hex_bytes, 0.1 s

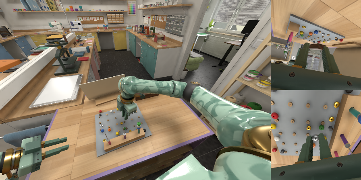R -59 446 292, -15 98 -10, 61 1 -79, 15. L -313 440 147, 63 57 53, -64 1 77, 30. Base. Head -25 41. Camera 551, 0 65 76, 100 0 0

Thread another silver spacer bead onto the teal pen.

7DE8E07397D78066BAFF7800800800800800800BA2800800800800800
